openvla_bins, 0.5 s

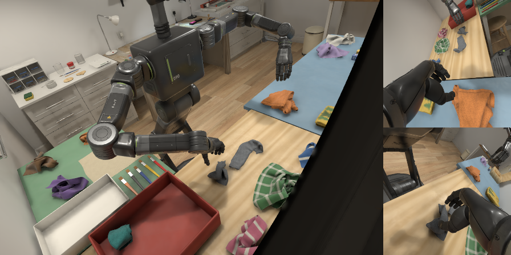R 82 128 949, 17 75 64, 41 -64 65, 50, tips 15 15 124, 21 79 125, 4 80 125, -13 80 122, -28 82 109. L 458 -268 1157, 14 80 58, 32 -59 74, 40, tips 15 -19 124, 21 -74 125, 4 -74 125, -13 -74 122, -28 -76 110. Base. Camera 1619, -17 -75 -64

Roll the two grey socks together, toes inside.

150 133 142 109 107 116 132 128 128 128 128 128 128 128 128 128 128 128 128 128 128 128 128 128 128 128 128 128 105 128 128 128 128 128 128 128 128 128 128 128 128 128 128 128 128 128 128
